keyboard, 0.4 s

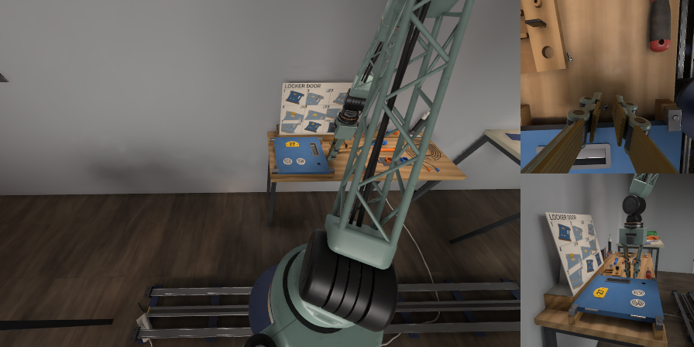R 418 720 732, 0 100 -1, -16 -1 -99, 21. Base. Camera 774, 0 77 64, 100 0 0

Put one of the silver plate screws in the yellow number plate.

> a2 f26
